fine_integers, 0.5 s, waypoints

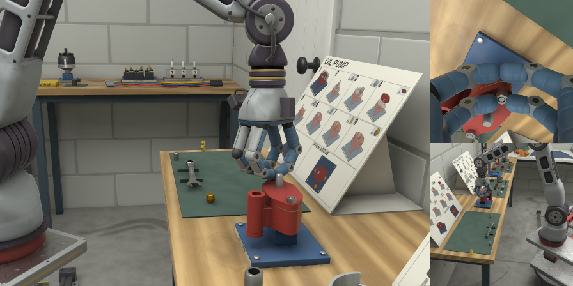R 456 -493 94, -10 -7 -99, 92 -39 -6, 0, tips 19 -7 130, 18 6 130, -18 12 131, -18 -12 131. Camera -215 -723 343, 87 42 -26, 44 -90 2
45583,-49306,9379,26033,17372,-1915,0,1870,-726,12983,1842,608,12965,-1842,1175,13085,-1842,-1183,13118

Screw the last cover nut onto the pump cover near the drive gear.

46670,-50803,9289,30668,1472,-1598,0,1869,-631,12948,1842,458,12870,-1842,733,12877,-1842,-635,12900
